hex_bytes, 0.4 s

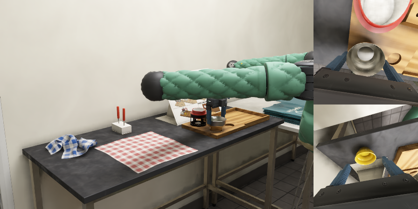R 434 506 2155, -37 88 -31, 66 1 -76, 92. L 300 507 1621, 0 100 0, 76 0 65, 100. Base. Camera 583, 0 25 97, 100 1 0

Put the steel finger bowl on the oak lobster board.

8008008008008008002907FE80588280080080037D800800800
